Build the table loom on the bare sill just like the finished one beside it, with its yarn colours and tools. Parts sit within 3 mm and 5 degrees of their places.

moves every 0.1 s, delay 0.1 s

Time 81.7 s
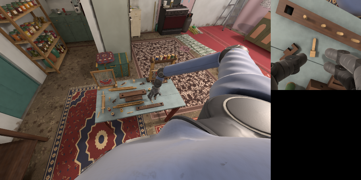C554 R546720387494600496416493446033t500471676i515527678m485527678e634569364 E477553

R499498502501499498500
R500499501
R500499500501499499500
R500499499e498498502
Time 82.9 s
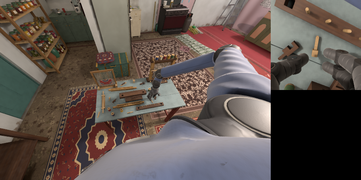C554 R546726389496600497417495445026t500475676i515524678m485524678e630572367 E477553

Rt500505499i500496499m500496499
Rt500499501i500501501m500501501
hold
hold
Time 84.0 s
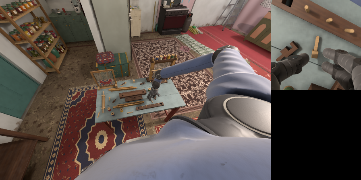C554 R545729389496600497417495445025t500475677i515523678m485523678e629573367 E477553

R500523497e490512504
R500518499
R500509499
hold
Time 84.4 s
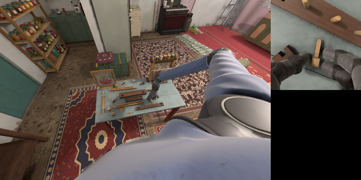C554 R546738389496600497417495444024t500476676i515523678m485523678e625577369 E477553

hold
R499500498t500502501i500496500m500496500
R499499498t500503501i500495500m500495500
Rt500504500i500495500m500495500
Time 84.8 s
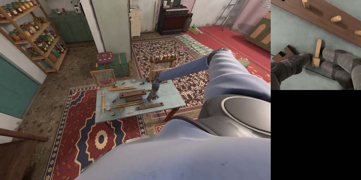C553 R546738389496600497417496444021t500477677i515520678m485520678e625577369 E477553

Rt500505500i500495500m500495500
Rt500505500i500495500m500495500
Rt500505500i500495500m500495500
Rt500502500i500495500m500495500
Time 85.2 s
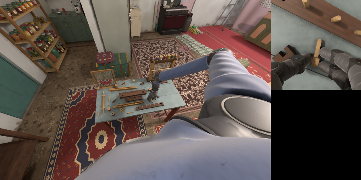C554 R546738389496600497417496444012t500481677i515515679m485515679e625577369 E477553

Rt500503499i500498499m500498499
Rt500507497i500496498m500495498
Rt500512495i500493496m500493496
Rt500513495i500492496m500491496
Ri500492497
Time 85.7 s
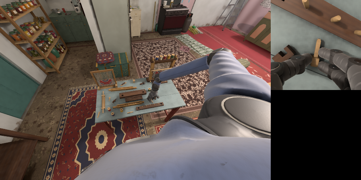C554 R546738389496600497417495444010t500482676i515514678m485514678e625577369 E477553

R500497498
R500488498t500511496
R499479499500498500500
R496480500501491500500
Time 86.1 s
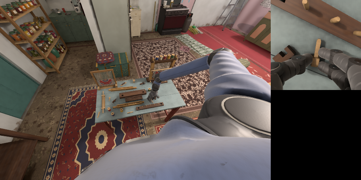C554 R546735389496600497418495444009t500482676i515514678m485514678e627575368 E477553

R494487500501481500500
R492494501501470500500e489494509
R489497503501461499500e483494513
R488498503502457499500e482495513
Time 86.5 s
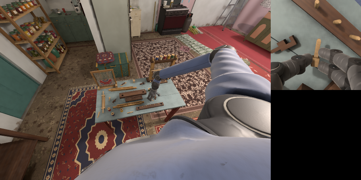C553 R543730390497600498443496418009t500482676i515514678m485514678e623572371 E477553

R488498502502456499500e483495512
R488498501501455499500e482495512
R488498502501456499500e479495513
R488498502501455499500e483498510
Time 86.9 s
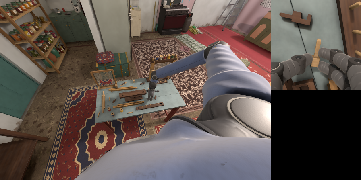C554 R538730391499600499507499400009t500482676i515514678m485514678e615569377 E477553

R488498503501456499500e489504505
R488498502500456499500
R488498502500456499500
R487498502500455498500
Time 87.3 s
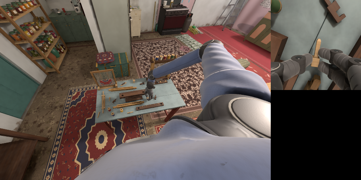C554 R533730393501600499568499427009t500482676i515514678m485514678e609569380 E477553

R487498501500455498500e487503506
R488497502500457499500e495512500
R490499501499460499500e496510500
R491499501499465499500
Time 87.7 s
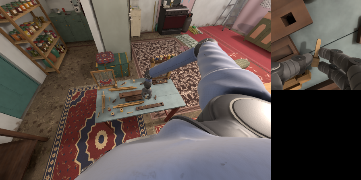C554 R528730394503600501599497485009t500482676i515514678m485514678e605571382 E477553

R492500501500471499500
R494502502500479499500
R495505502500486499500e493509501
R497507501500492499500e499512498
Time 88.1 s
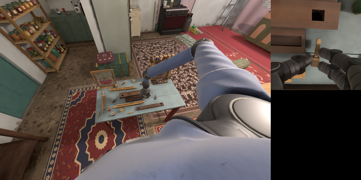C554 R525731395504600501597496522009t500482676i515514678m485514678e600570384 E477553

R499508500e501513497
R500505501500499500500e500509498
R500503500
hold
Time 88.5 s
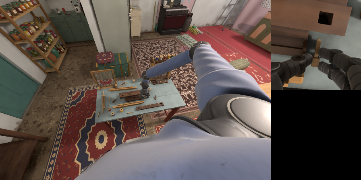C554 R525734396505600501595495530009t500482676i515514678m485514678e600575383 E477553

R499499498
hold
hold
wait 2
R500498501501499500500
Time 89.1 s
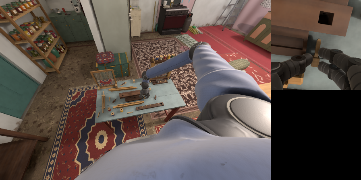C554 R525735396505600501595495530009t500483676i515514678m485514678e599575383 E477553

R500498504
R500499505501500500500
R500499504501500500500
R500498504
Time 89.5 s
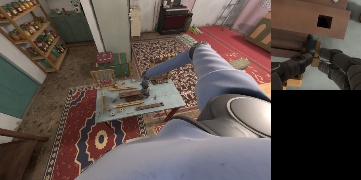C554 R525735397505600502595495531009t500482676i515514678m485514678e599575383 E477553

R499498505501500500500
R499499505
R499499504
R498498504
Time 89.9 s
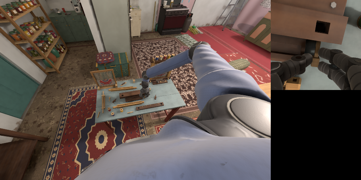C554 R525735400505600503595495531009t500482676i515514678m485514678e599575383 E477553

R498498504
R498498503
hold
hold
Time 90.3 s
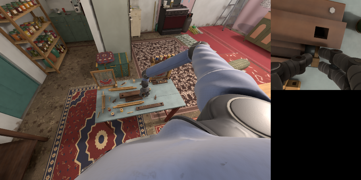C554 R524735402505600503595495531009t500482676i515514678m485514678e598575383 E477553

hold
Rt500506498i500496498m500495498
Rt500501500i500499500m500499500
Rt500499500i500501500m500501500
Rt500497500i500503500m500503500
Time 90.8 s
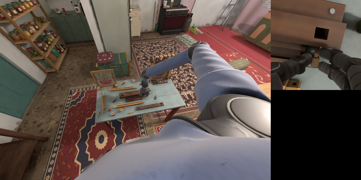C554 R524735402505600503595495531011t500481677i515514678m485515678e598575383 E477553

Rt500496500i500504500m500504500
Rt500493500i500509500m500508500
Rt500490500i500509500m500508500
Rt500489500
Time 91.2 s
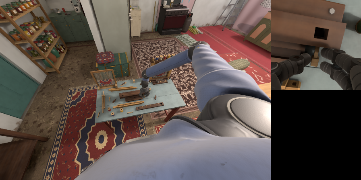C554 R524735402505600503595495531022t500478676i515522678m485522678e598575383 E477553

Rt500489501
Rt500489502
Rm500501500
Rt500489503
Rt500489503
Rt500492503
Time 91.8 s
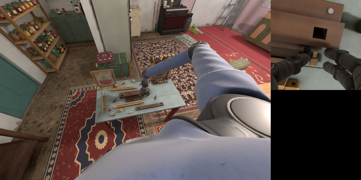C554 R525735402505600503595494531029t500475675i515525678m485526678e598575383 E477553

Rt500497501i500498499m500498499
R497494499t500495502i500501500m500500499
R497484500t500485502i500512501m500512501
R497476506500499500500t500475501i500526501m500526501
R498477516t500473500i500527500m500529500
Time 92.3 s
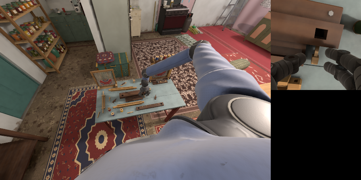C554 R524729403504600503595495531052t500461677i515535679m485536679e600572383 E477553

R498483526500499501500i500523499
R498491531499498501500i500511499
R498496533499497500500
R498498534499498500500
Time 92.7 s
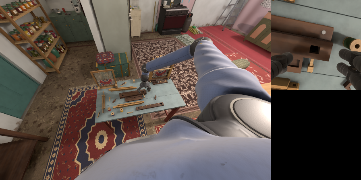C554 R523725415503600502594496534091t500442677i515556678m485555678e599569384 E477553

R497498533500498501500
R497497532500498501500e485500505
R499497532500498501500e481500507
R498497534500498501500e481502506
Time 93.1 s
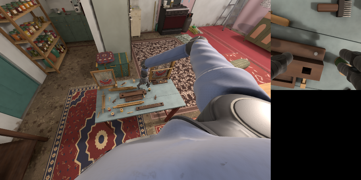C554 R522725432502600501593498537091t500442677i515556678m485556678e591568387 E477553

R498497533500498501500
R498497533500498501500
R498498532500498500500
R498499532501498500500
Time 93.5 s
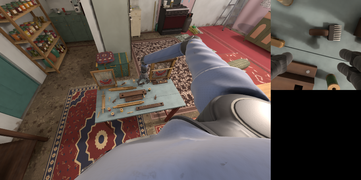C554 R521724445500600500592500540091t500442677i515556678m485556678e585569389 E477553

R497502527501498501500
R499506518
R500506507
R500502501
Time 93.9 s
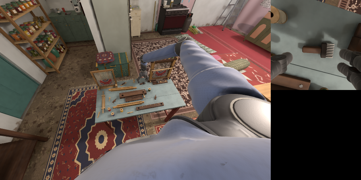C554 R520727456500600500591500542092t500442677i515556678m485556678e577572390 E477553

hold
hold
hold
R501511501
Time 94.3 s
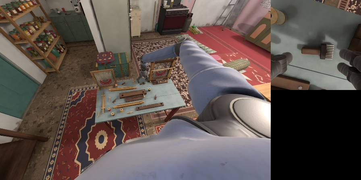C554 R520727456500600500591500542092t500442677i515556678m485556678e576573390 E477553

R502523502
R501526500
R500519499
R499510498
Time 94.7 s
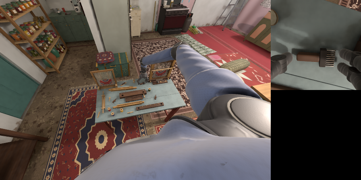C554 R521738457500600500591500542092t500442677i515556678m485556678e571580389 E477553

R500501498
R500499498500500500500
hold
Rt500504500i500495500m500495500
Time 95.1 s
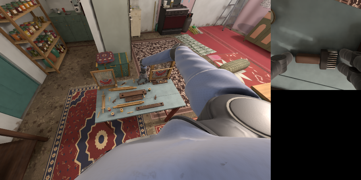C554 R521738457500600500591500542092t500442677i515556678m485556678e571581389 E477553

Rt500505500i500494500
Rt500505500m500494500
Rt500505500i500494500m500494500
Rt500505500i500495500
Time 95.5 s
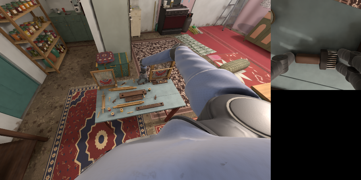C554 R521738457500600500591500542083t500446677i515552678m485552678e571581389 E477553

Rt500505500i500495500m500495500
Rt500501500i500499500m500499500
Rt500504499i500497500m500497500
Rt500507499i500495500m500495500
Rt500508499i500493500m500493500
Rt500507500
Rt500508500i500492500m500492500
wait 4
R499487498
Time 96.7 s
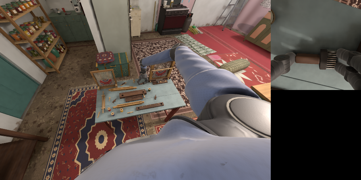C554 R521738457501600500591499542078t500449677i515550678m485550678e571581389 E477553

R497475495
R490472485500502500500
R480477470500503500500
R471479457500504500500
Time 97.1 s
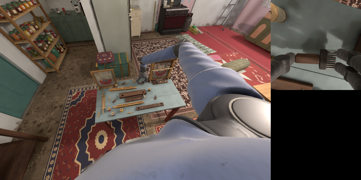C554 R516729450500600501592500539078t500449677i515549678m485549678e577573389 E477553

R464481448499505500500
R461484445499506500500
R460488442499506500500
R460495442499505500500e490505501
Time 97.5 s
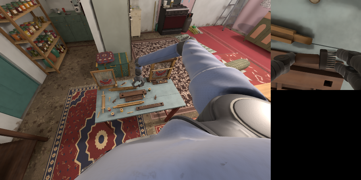C554 R500722427500600501595500531078t500449677i515549678m485549678e580571390 E477553

R461501442499505500500e483509502
R461506443499505500500
R464510447500505500500
R470512455500504500500
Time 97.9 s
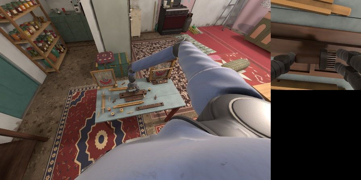C554 R486724405500600501597499525078t500449677i515549678m485549678e574574390 E477553

R478511466499503500500
R486511478
R493511489500501501500
R498506496
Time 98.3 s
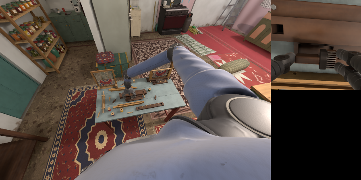C554 R478730392500600500598500521078t500449677i515549678m485549678e566582390 E477553

R500501498
hold
hold
R500499499
R501502500500499500500
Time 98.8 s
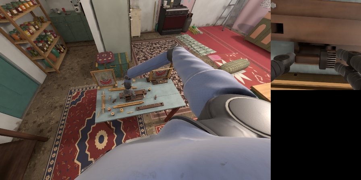C554 R478731392500600500598500521078t500449677i515549678m485549678e566583390 E477553

R501503500
R501503500
R500503499
R500504499
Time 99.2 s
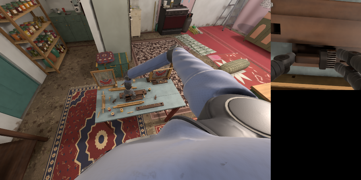C554 R478733392500600500598500521078t500449677i515549678m485549678e566584389 E477553

R500503499
R500503499
R500498499
hold
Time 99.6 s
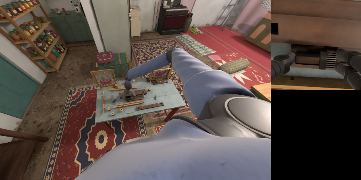C554 R478735392500600500598500521078t500449677i515549678m485549678e566585389 E477553

hold
hold
R499498499
hold
R499499499t500507500i500495500m500495500
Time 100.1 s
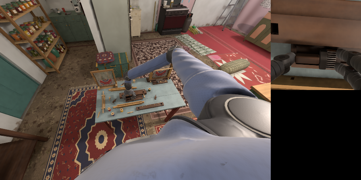C554 R478734392500600500598500521078t500449677i515549678m485549678e566585389 E477553

Rt500503500i500498500m500498500
Rt500499500i500501500m500501500
Rt500498500i500502500m500502500
Rt500497500i500503500m500504500
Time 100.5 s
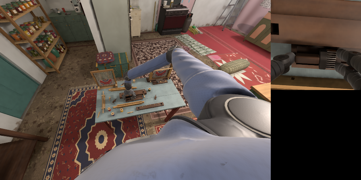C554 R478734392500600500598500521080t500447677i515550678m485550678e566585389 E477553

Rt500496500i500505500m500505500
Ri500505500m500505500
Ri500504500m500504500
Ri500503500m500503500
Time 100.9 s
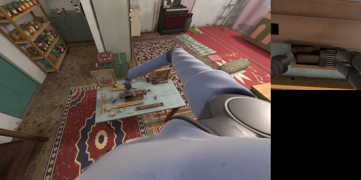C554 R478734392500600500598500521090t500443677i515555678m485555678e566585389 E477553

hold
Ri500501500
Ri500499500
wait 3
R499487499t500507500i500492500m500493500
R495476499t500512500i500488500m500488500
R483474500500502499500t500511500i500488500m500488500
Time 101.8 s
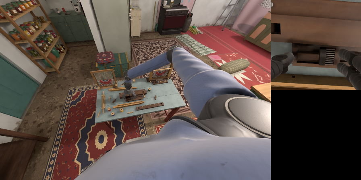C554 R477729392500600500598500521078t500449677i515549678m485550678e567582390 E477553

R471481499500504499500t500512500i500488500m500488500
R461489500500505499500t500512500i500488500m500488500
R458496500500505499500t500512500i500488500m500488500
R458499500500505499500t500511500i500489500m500488500
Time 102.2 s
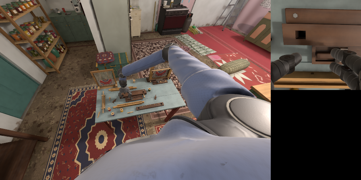C554 R465725393501600500599499516053t500462677i515537678m485538678e558581391 E477553

R458499500500506499500t500506500i500495500m500495500
R459499500500506499500t500504500i500496500m500495500
R458498499501505499500t500504499m500498500
R458499499501505499500t500501500m500498500
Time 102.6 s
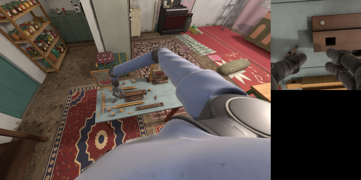C554 R444725393503600500600497506035t500471677i515528678m485529678e536585389 E477553

R459499500500506499500m500499500
R459499500500506499500t500499500
R459499500501505499500
R461500500501505499500
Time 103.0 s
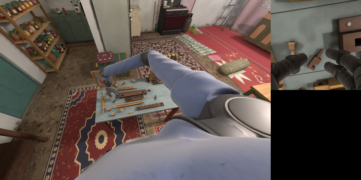C554 R427725394505600499600495498034t500471677i515528678m485528678e517588385 E477553

R465502500501505500500
R477505500501503500500
R488507499
R495504499
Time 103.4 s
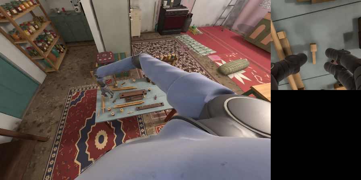C554 R416727394505600499600495493034t500471677i515528678m485528678e507590381 E477553

hold
hold
R500499498
hold
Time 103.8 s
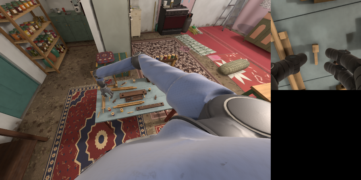C554 R415728394505600500600495493034t500471677i515528678m485528678e505591380 E477553

hold
R500499499
hold
hold
R500499498
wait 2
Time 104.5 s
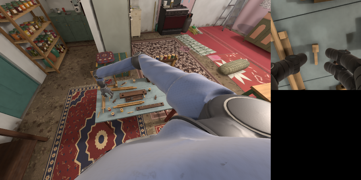C554 R416728394505600500600495493034t500471677i515528678m485528678e506591380 E477553

R500510501
R501521502501499500500
R501522501
R499516500
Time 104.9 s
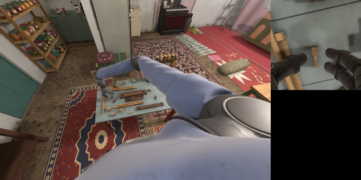C554 R416733395505600500600495493034t500471677i515528678m485528678e504594379 E477553

R499509498500500500500
hold
hold
R501500499t500503501i500496500m500496500
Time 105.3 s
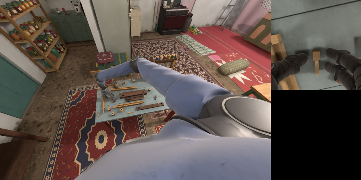C554 R416738395505600500600495494034t500472676i515528678m485528678e503597377 E477553

R501499499i500495500m500495500
Rt500504500i500495500
Rt500506500i500495500m500495500
Rt500506500i500495500m500495500
